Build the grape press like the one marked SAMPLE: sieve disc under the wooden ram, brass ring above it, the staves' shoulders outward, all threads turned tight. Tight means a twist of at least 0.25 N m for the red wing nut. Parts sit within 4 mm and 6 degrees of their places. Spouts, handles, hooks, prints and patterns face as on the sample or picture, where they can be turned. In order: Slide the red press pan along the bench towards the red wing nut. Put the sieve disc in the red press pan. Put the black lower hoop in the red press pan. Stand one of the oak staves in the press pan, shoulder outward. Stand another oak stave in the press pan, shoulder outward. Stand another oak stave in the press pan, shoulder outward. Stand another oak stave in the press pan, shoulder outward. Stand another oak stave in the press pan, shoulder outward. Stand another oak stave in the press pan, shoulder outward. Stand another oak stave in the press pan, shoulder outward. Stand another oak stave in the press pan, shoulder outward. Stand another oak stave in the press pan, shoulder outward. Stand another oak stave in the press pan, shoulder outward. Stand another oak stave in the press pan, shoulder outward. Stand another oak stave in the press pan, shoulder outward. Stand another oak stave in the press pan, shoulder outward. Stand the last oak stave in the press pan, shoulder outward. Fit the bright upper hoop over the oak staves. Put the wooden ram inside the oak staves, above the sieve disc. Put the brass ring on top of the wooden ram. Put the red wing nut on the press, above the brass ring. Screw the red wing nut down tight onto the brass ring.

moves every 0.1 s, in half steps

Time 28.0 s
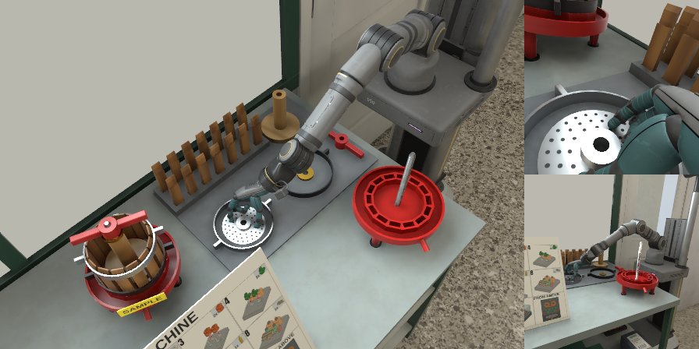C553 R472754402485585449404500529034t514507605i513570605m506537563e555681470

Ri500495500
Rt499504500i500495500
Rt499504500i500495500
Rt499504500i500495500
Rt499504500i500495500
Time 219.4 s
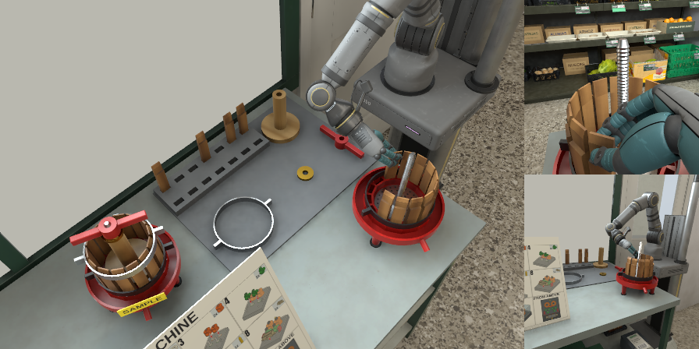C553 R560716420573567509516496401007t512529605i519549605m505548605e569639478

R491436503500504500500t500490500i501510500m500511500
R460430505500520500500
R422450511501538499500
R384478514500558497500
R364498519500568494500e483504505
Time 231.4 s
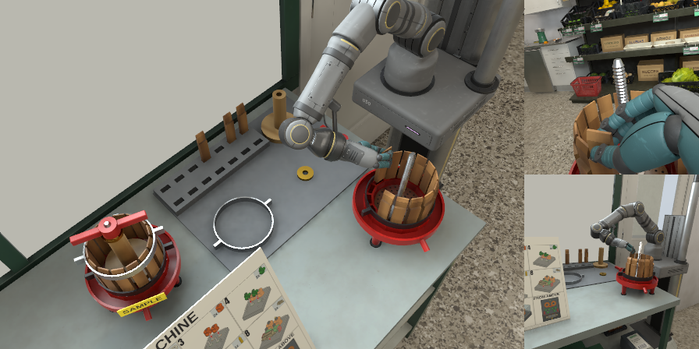C553 R554711416569556545559492420001t514531605i520546605m506545605e549656470

R497508500499502501500t499511496i499496498
R499512501
R499512501
R499512501500500500500
R499512501
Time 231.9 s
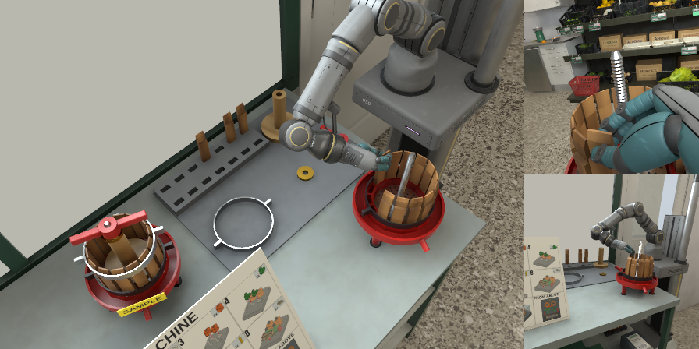C553 R554714416569557544558492419001t513532604i520546605m506545605e548656470

R500512500
R500512500
R500512500
hold
hold
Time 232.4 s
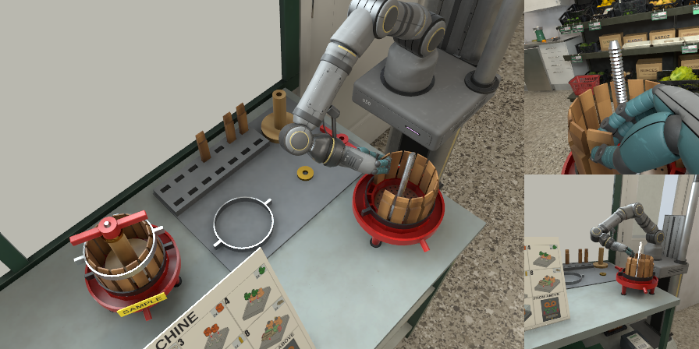C553 R554716416569557545559492419002t513532604i520546605m506545605e548658469

hold
R499500501
hold
Rt500508498i499497499m499494497
Rt500503499i500499500m499498499
R500502500t500499500i500501500m500501500
Rt500499500i500501500m500502500
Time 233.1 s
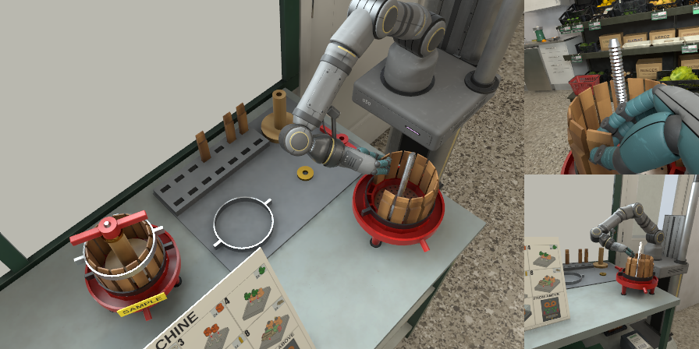C553 R554717416569557545559492419004t513530605i520547605m506546606e548658469

Rt500498500i500502500m501502500
R499502501t500498500i500503500m500502500
R499496501t500495500i500506500m500507500
R499470501t500490500i500511500m500512500
R499436501t500492500i500508500m500510500
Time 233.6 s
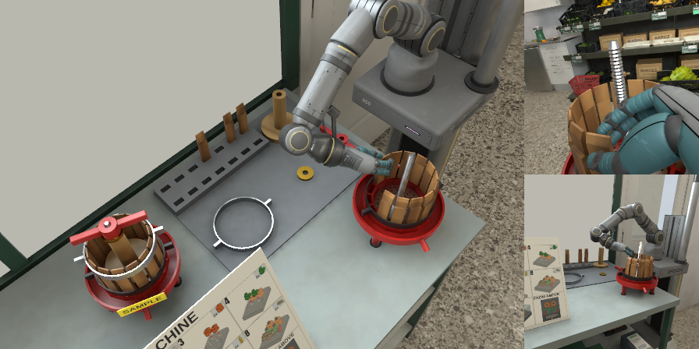C553 R554715416569557544559492419020t513523605i520556605m506555605e548658469

R501406501i500505500m499506500
R501394501
R501398501
R499414501
R499444501
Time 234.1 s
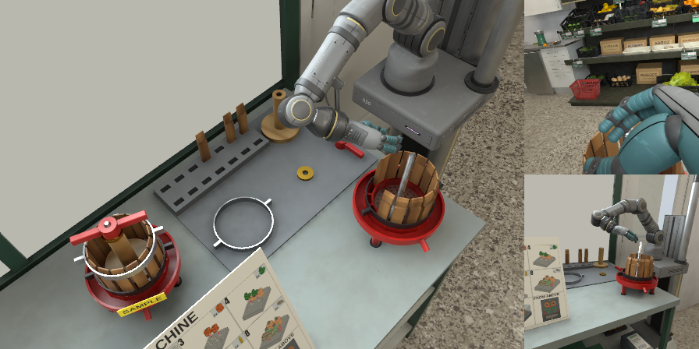C553 R554694416569557544559492419027t513520605i520559605m505559605e552651474

hold
hold
hold
hold
hold
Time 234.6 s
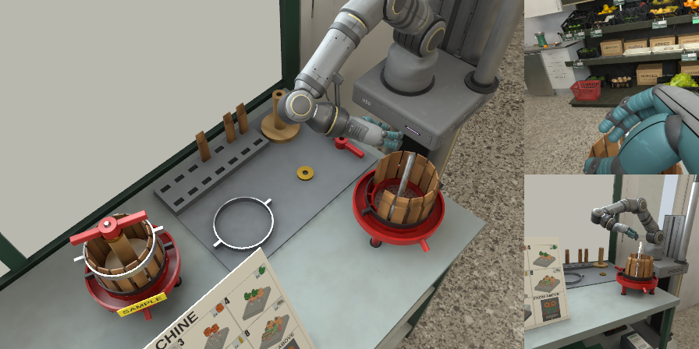C553 R554693416569557544559492419027t513520605i520559605m505559605e552650474

hold
hold
R494504503507502502500
R484512507521508508500
R470526515539518515500
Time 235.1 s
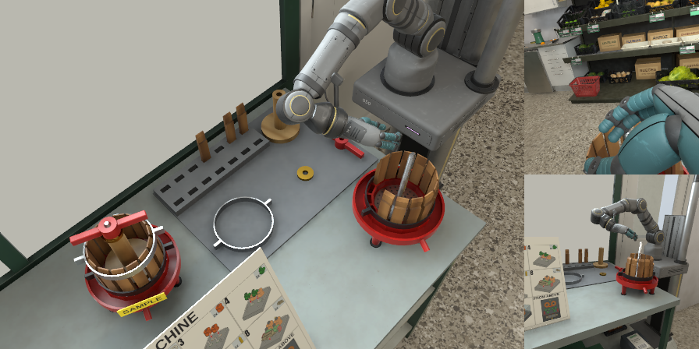C553 R552694417569556547557499418027t513520605i520559605m505559605e552650474

R454538524557528526500
R437550532574540535500
R420558543588552541500e497500503
R402564554599566550500e496502504
R386566566604580558500e494500505
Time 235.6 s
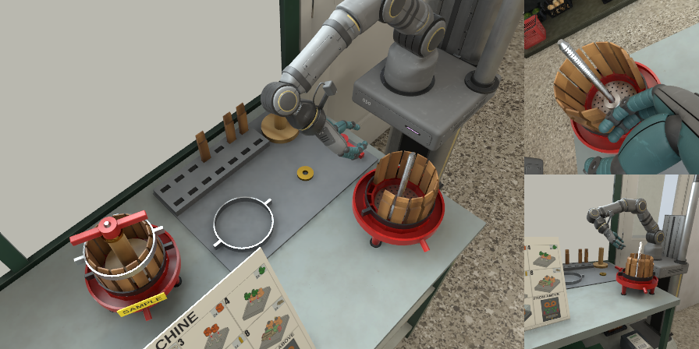C553 R537705425573545552518561423027t513520605i520559605m505559605e552650474

R372564580607590567500e497500503
R359554592603598574500e497500503
R348542605598604581500e497500503
R344526614588606587500e498500504
R345510622578602591500e498498504
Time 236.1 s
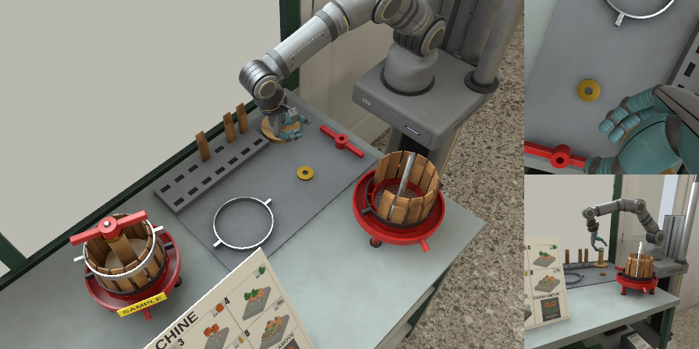C553 R506716445576558530439579500027t513520605i520559605m505559605e551651475

R352492623567596594500e500498503
R362474619557586592500e500498503
R377462608547574588500e500498503
R395456596537560580500e500498503
R416458580528546567500
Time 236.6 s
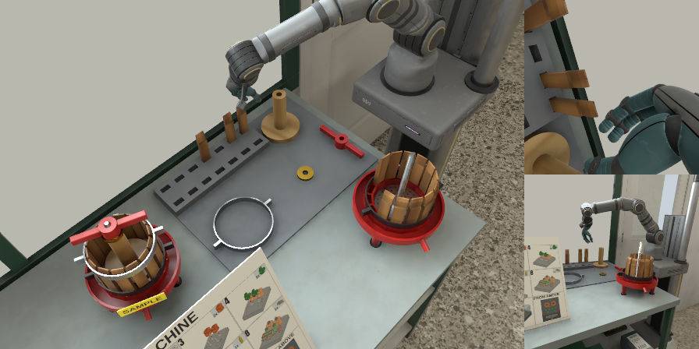C553 R477711468541589521425520563027t513520605i520559605m505559605e550651476

R439462561521534552500
R461472540513520534500
R480484519507510519500
hold
hold
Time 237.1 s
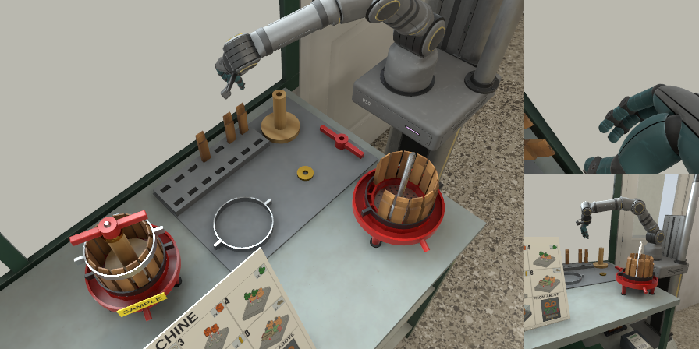C553 R470706475525594523432500573027t513520605i520559605m505559605e550651475

hold
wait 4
R501534501
R501566501
R501590501
R499584501501500501500
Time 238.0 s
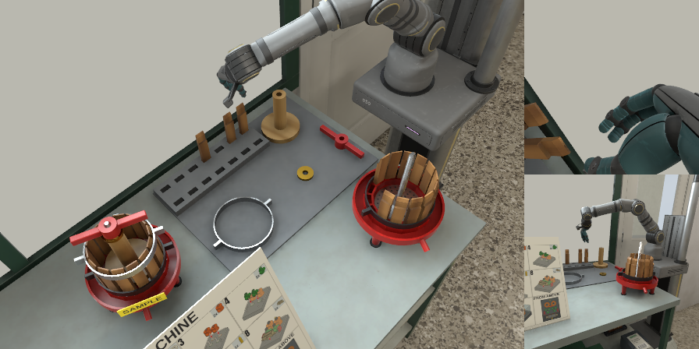C553 R470715475525594523432500573027t513520605i520559605m505559605e550652474

R499558501
hold
hold
R500500500
hold
R500502500t500505500i500498500m500497500
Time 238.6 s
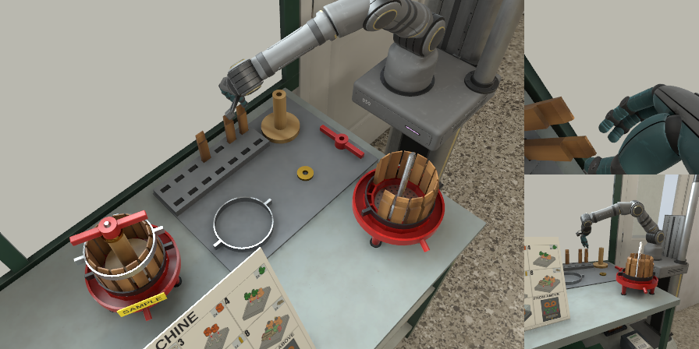C553 R470723475525594524432500573027t513520605i520559605m505559605e549654473

R500512500t500507500i500496500m500495500
R500526500499500499500m500495500
R500536500t500506500i500496501m500494500
R499538499t500505500i500496500m500494500
R497526500t500505500i500495500m500494500
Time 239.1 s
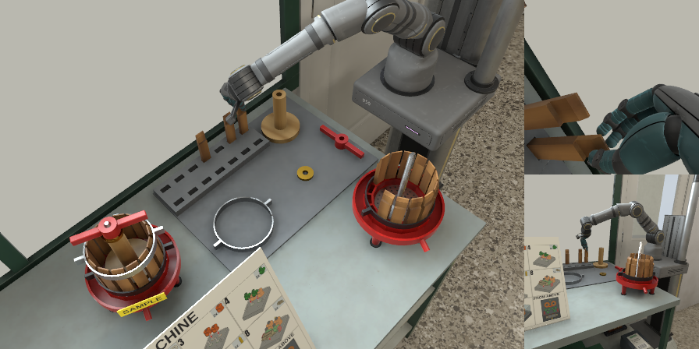C553 R470728475525594523432500573012t513528605i520554606m505551606e548656472

R500514500t499506500i500493500m500494500
Rt499506500m500494500
Rt500506500i500494500m500494500
Rt500504499i499498499m500498499
R499500501t501509496i499496498m500497497
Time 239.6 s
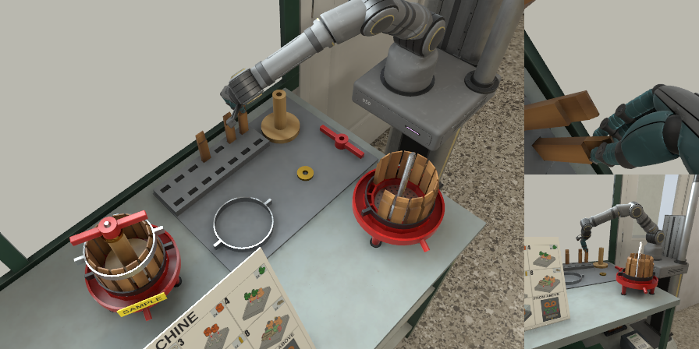C553 R470729475525594523432500573003t512531606i521547606m506546607e547656471

Rt502513494i499495497m499495496
Rt502514495
Rt501513495m499494497
R500496500
R500482500
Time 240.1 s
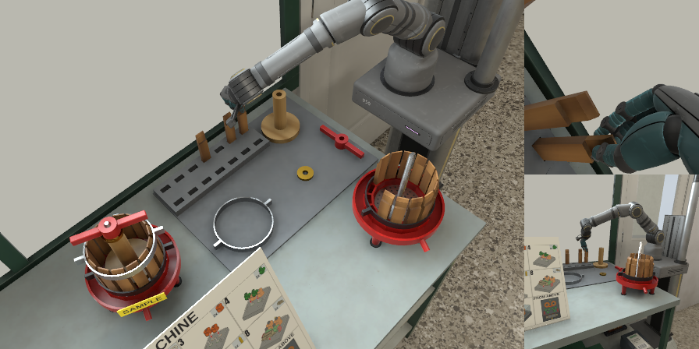C553 R470730475525594523432500573001t513533605i521548605m505547605e547656471

R501464501
R500444503
R500434503
R500428500
R500434500
